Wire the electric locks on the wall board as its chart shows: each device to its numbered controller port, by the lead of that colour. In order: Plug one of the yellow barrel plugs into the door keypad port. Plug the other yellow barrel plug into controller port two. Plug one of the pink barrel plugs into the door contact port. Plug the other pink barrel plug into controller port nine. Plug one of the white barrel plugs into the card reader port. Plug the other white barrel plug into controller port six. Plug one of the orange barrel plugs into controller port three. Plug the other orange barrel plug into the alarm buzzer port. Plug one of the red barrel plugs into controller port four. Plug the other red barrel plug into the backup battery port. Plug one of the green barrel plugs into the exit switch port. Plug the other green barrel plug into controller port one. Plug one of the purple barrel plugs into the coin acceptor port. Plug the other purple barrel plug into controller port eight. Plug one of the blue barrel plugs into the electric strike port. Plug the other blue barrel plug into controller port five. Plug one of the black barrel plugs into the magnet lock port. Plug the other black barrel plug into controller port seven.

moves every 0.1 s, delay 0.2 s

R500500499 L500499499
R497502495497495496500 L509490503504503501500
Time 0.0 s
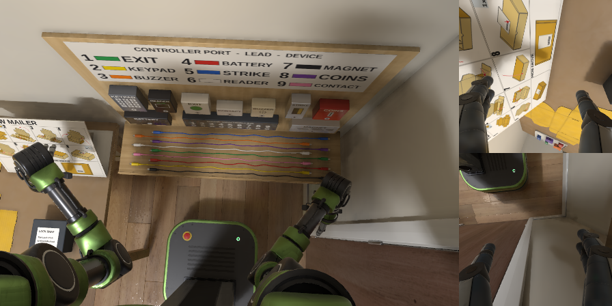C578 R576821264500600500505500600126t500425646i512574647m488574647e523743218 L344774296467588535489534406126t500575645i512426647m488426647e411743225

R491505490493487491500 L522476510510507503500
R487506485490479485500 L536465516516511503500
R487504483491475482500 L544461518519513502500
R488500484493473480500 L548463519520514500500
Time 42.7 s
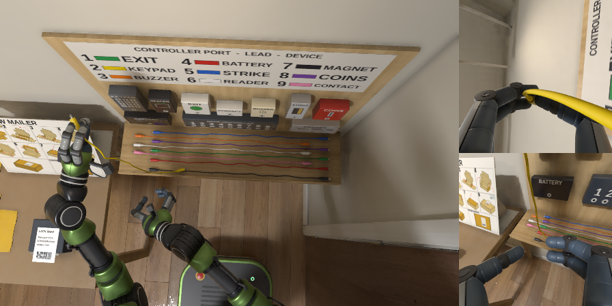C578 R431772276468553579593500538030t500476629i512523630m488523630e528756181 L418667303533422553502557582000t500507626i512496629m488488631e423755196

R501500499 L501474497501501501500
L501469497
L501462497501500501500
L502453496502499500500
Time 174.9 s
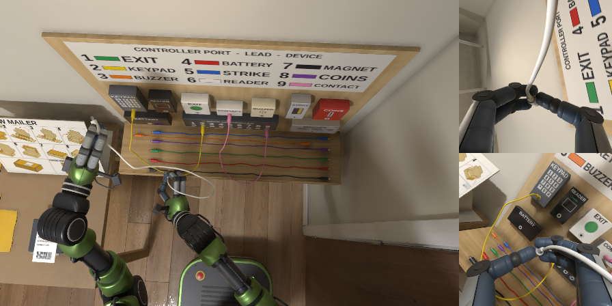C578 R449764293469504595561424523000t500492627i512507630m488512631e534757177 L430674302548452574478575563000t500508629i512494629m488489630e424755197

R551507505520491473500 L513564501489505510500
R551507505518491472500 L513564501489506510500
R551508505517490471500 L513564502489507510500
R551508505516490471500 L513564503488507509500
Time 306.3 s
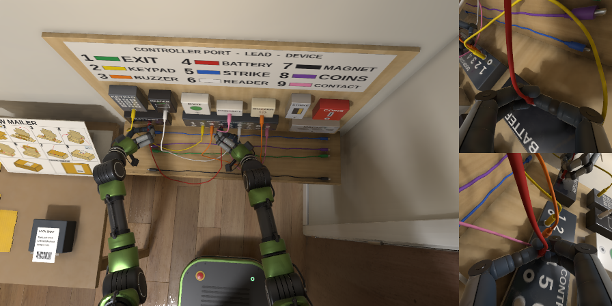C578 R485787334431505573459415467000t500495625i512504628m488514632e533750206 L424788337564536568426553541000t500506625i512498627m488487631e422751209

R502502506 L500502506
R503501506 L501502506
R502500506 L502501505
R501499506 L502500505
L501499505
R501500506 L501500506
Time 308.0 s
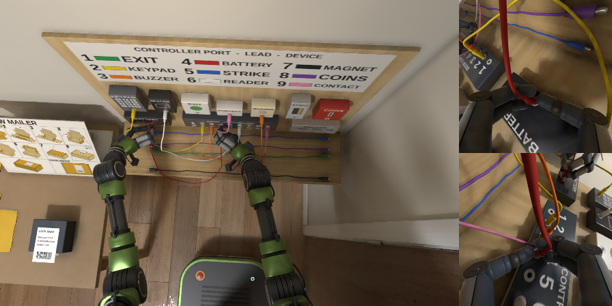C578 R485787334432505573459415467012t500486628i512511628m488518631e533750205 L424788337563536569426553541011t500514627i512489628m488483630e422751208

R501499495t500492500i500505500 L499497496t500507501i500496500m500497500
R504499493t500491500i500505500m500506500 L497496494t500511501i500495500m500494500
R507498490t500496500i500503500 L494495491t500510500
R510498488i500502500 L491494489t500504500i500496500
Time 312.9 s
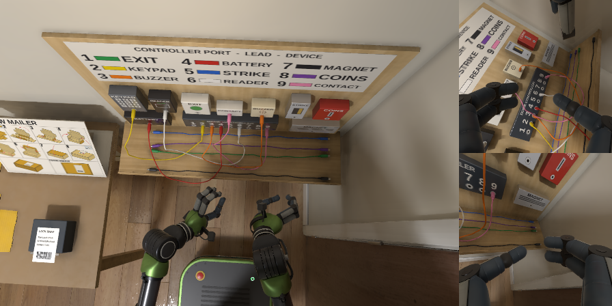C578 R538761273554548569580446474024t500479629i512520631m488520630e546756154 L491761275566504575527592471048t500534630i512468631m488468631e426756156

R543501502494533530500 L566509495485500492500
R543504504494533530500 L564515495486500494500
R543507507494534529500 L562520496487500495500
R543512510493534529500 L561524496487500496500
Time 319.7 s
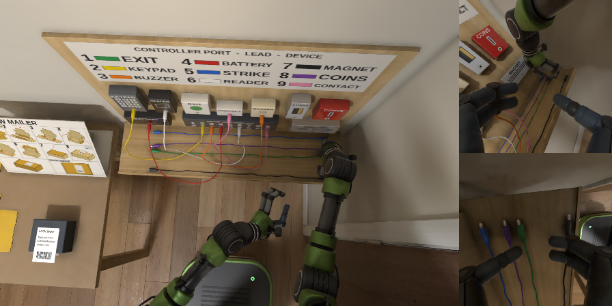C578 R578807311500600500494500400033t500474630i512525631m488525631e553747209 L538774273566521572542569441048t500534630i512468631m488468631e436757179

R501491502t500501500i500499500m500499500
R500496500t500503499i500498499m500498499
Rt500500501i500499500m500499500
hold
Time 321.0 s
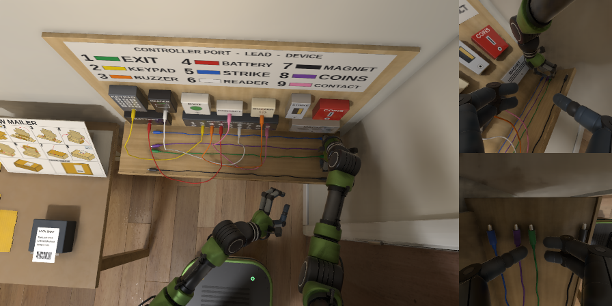C578 R581812315500600500503500400022t500480629i512519630m488519630e556744216 L538774273566521572542569441048t500534630i512468631m488468631e436757179

R499512500
R499511500
R499507499
hold
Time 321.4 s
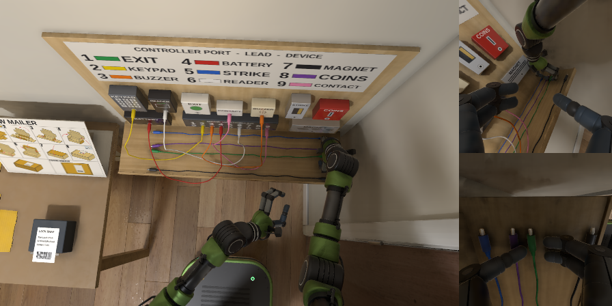C578 R581816315500600500504500400022t500480629i512519630m488519630e556743216 L538774273566521572542569441048t500534630i512468631m488468631e436757179

R499501498t500500501
hold
Rt500504501i500495501m500496501
Ri500495500
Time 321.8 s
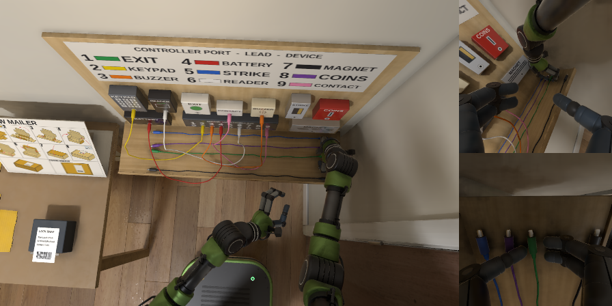C578 R581817316500600500503500400022t500480629i512519630m488519630e556743217 L538774273566521572542569441048t500534630i512468631m488468631e436757179

Rt500505500i500495500m500495500
Rt500505500i500495500m500494500
Rt500505500i500495500m500495500
Rt500504501i500495500m500495500
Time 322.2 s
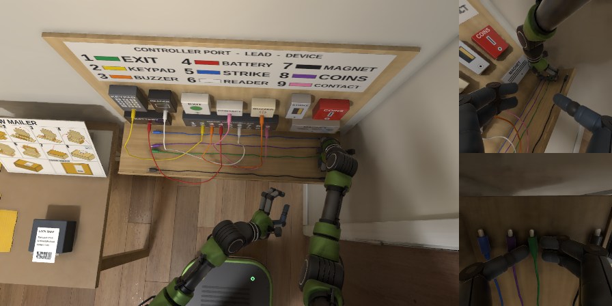C578 R581817316500600501503501400013t500484629i512514631m488515631e556743217 L538774273566521572542569441048t500534630i512468631m488468631e436757179

Rt500499501i500500499m500494500
Ri500500499
Rt500502499i500498499m500499499
Rt500504498i500496499m500500498
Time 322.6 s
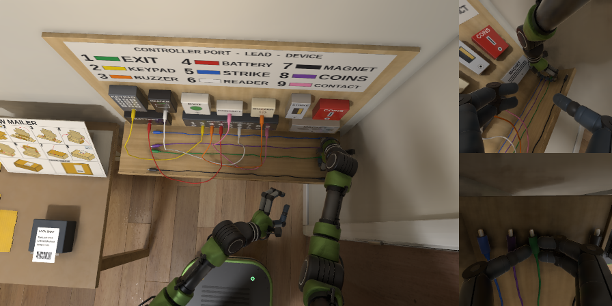C578 R581817316500600501503501400007t500486629i512512631m488509632e556743217 L538774273566521572542569441048t500534630i512468631m488468631e436757179

hold
Rm500499499
R500499498m500498499
R500495498
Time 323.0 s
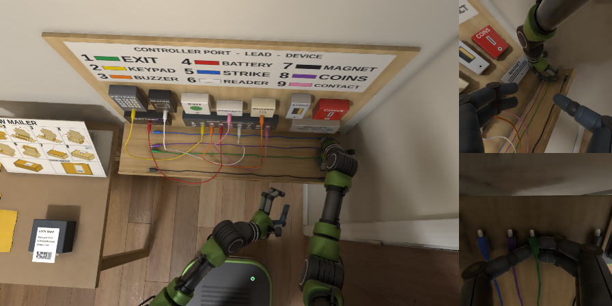C578 R581817316500600500503500400006t500487629i512511631m488510630e556743217 L538774273566521572542569441048t500534630i512468631m488468631e436757179

R500492498
R499488498
R499485495500499498500
R499480492500499496500 L499499499
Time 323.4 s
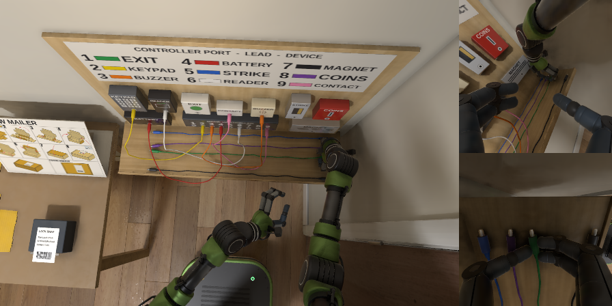C578 R581815315500600500504500400006t500487629i512511631m488510630e556743216 L538774273566521572542569441048t500534630i512468631m488468631e436757179

R499475488500499492500
R500471485501499489500
R500469483501498487500
R500468481500498487500
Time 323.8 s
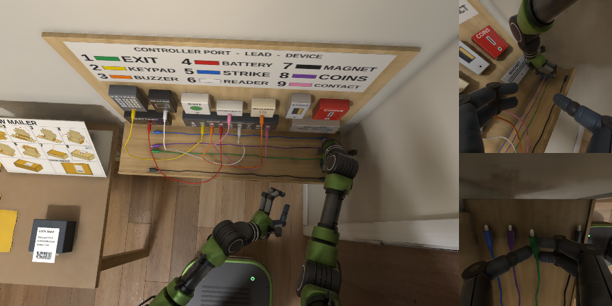C578 R581808312508600501505500400006t500487629i512511631m488510630e554747211 L538774273566521572542569441048t500534630i512468631m488468631e436757179

R500468481500498486500
R500468481500499486500
R500468482501499486500
R500468482501499486500
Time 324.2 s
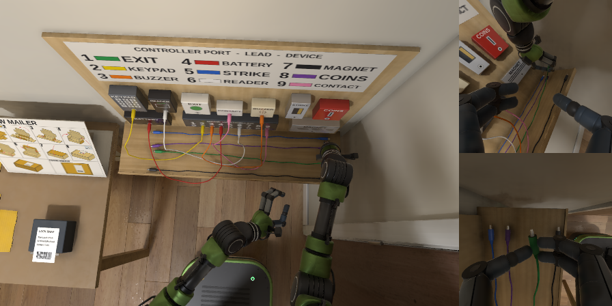C578 R582797306523597502507500400006t500487629i512511631m488510630e550750203 L538774273566521572542569441048t500534630i512468631m488468631e436757179

R500468482501499486500
R500465483501499486500
R500461485502499487500
R499456488503499487500
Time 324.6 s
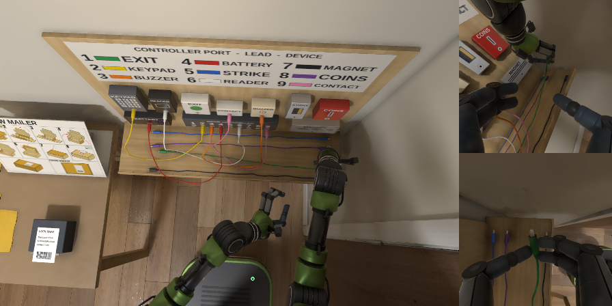C578 R582788301537593504508501400006t500487629i512511631m488510630e547752199 L538774273566521572542569441048t500534630i512468631m488468631e436757179

R498452490504500488500
R498449491504501488500
R497449491504501488500
R498449491505501488500
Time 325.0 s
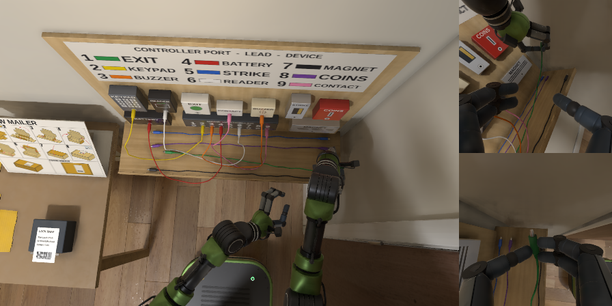C578 R583773297550586508509504401006t500487629i512511631m488510630e545754195 L538774273566521572542569441048t500534630i512468631m488468631e436757179

R498449492505500488500
R498448492505500488500
R498448492505500488500
R498449491505501488500
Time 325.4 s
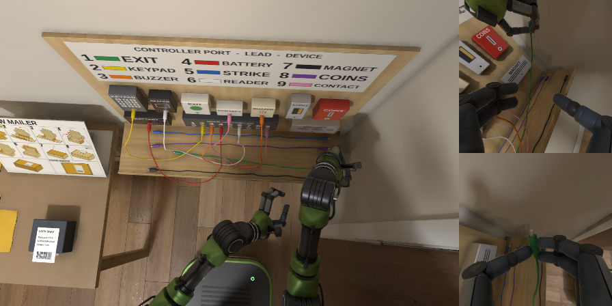C578 R582756295561578513510508401006t500487629i512511631m488510630e544754194 L538774273566521572542569441048t500534630i512468631m488468631e436757179

R498449491505501488500
R498449491505501489500
R498449492505500488500
R498449492505500488500
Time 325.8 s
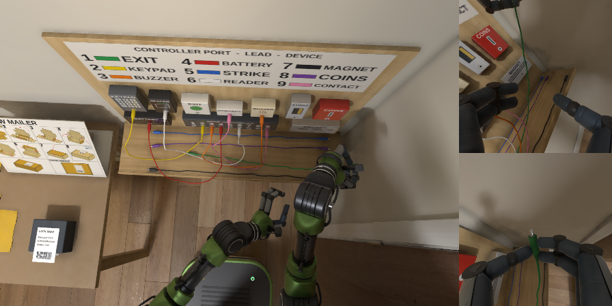C578 R582738292571568517511513401006t500487629i512511631m488510630e542754196 L538774273566521572542569441048t500534630i512468631m488468631e436757179

R498458493504500490500
R499473495
hold
hold
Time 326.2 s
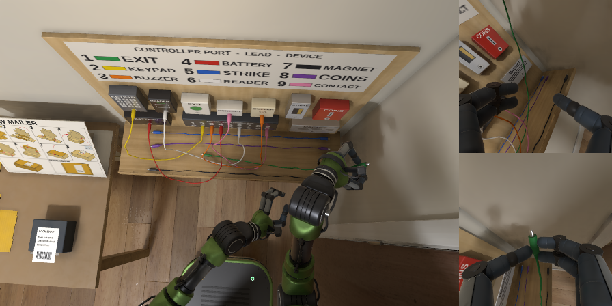C578 R582722290579558520513517402006t500487629i512511631m488510630e541752199 L538774273566521572542569441048t500534630i512468631m488468631e436757179

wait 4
R499499498
hold
hold
hold
L509488507498501497500
L519477515496502494500
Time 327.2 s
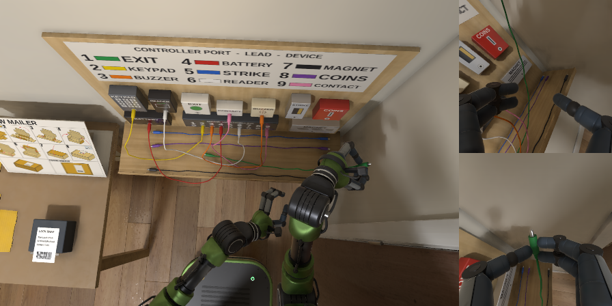C578 R582721290580557520513517402006t500487629i512511631m488510630e541752200 L538774273566521572542569441048t500534630i512468631m488468631e436757179

L527469522494502492500
L530468524493502492500
Rt500503499i500496498 L530466524493502492500
L530466524494502492500
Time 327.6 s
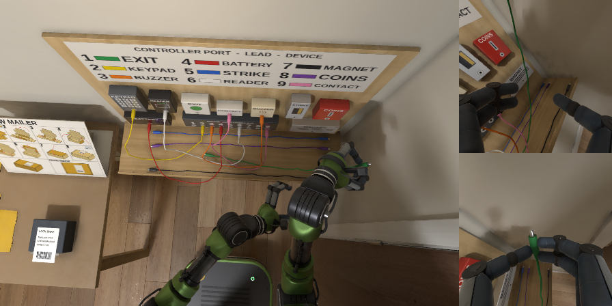C578 R582721290580557520513517402006t500487629i512511631m488510630e541752200 L546766279569520569546563437048t500534630i512468631m488468631e443756187

L530469524495502492500
L530474525496501493500
L531484526497501496500
L531494526
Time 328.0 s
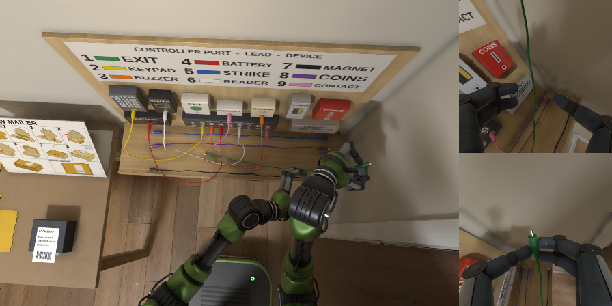C578 R582721290580557520513517402006t500487629i512510631m488510630e541752200 L555756287572518567549555432048t500534630i512468631m488468631e450753196

L531500527
R500500499500500501500 L530502527
R501504498499498506500 L530502527
R502508498499495513500 L528502525501500500500
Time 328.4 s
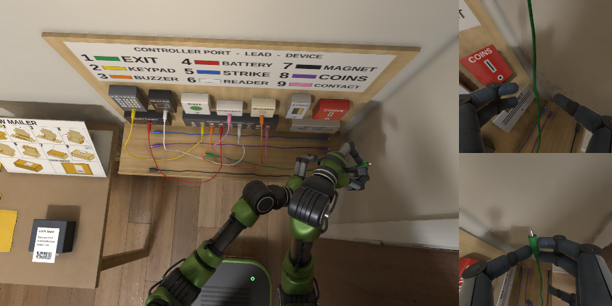C578 R582721290580557520513517402006t500487629i512510631m488510631e541752200 L566754297573518566550552431048t500534630i512468631m488468631e459748206

R502511498498492517500 L514500516505499504500
R502512498498491520500 L499497507509499508500
R502513498498491520500 L487494499513498512500
R502512498498491520500 L482493497515498513500
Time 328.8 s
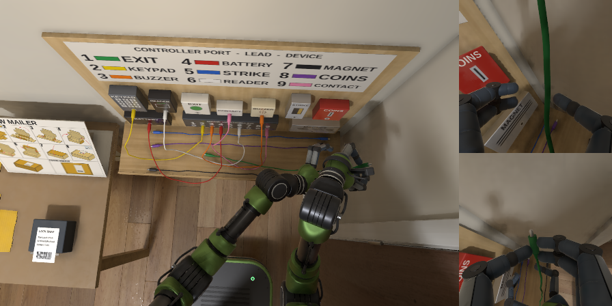C578 R583724290569568524516517403006t500487629i512510631m488510631e543752200 L574755305572517567549555433048t500534630i512468631m488468631e467741214

R502512498497491520500 L480493496515498513500
R502513498497491520500 L480493497515498513500
R501516499497491520500 L481493497515498513500
R499519500496491520500 L482492497515497513500
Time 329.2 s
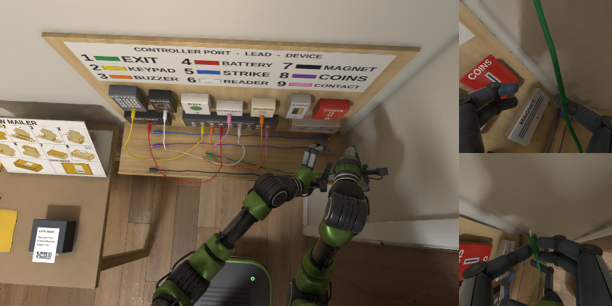C578 R583730290546584528523519404006t500487629i512510631m488510631e549751202 L567753304568516571539574446048t500534630i512468631m488468631e465744210

R495522500495491519500 L482488497513496513500
R491525500493491518500 L482482498512495513500
R488527501493492516500 L483477500510495513500
R487528502493492515500 L484476501510494513500
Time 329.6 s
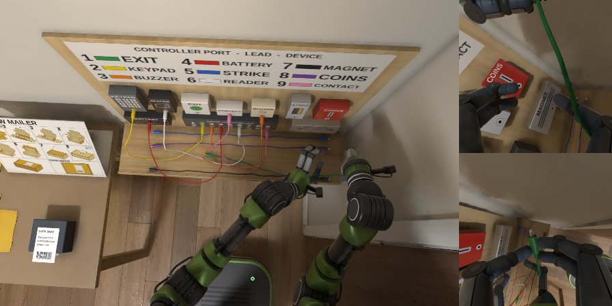C578 R582738290523594526528519406006t500487629i512510631m488510631e553750202 L562749303563515576528587460048t500534630i512468631m488468631e463746207

R487529502493492515500 L484475501509493512500
R487529502493492515500 L484475501509493512500
R487529501492492515500 L485474500509493512500
R487528501492491515500 L486475500508494511500
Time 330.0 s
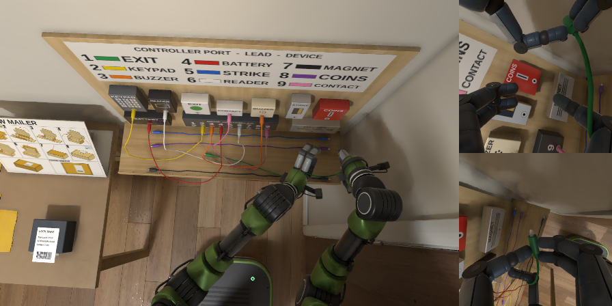C578 R578746291507598520533516407006t500487629i512510631m488510631e555750202 L557742304556515581519594470048t500534630i512468631m488468631e464746206

R487528502493491515500 L490482500506495508500
R488527502493492514500
R491520501495495510500
L498498499
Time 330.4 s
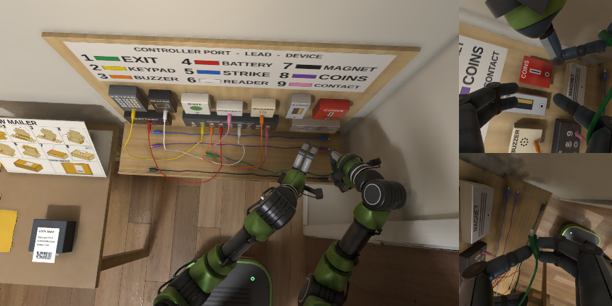C578 R573758292486599509541514410006t500487629i512510631m488510630e557750203 L553735304549514586508597479048t500534630i512468631m488468631e466745206

Lt500499500
hold
hold
Lt500500499
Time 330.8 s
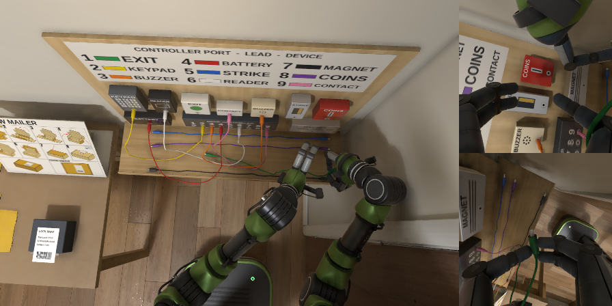C578 R572760292481598506542514410006t500487629i512510631m488510630e558749203 L553735305549514586508598480048t500533630i512468631m488468631e466745206

hold
hold
hold
hold
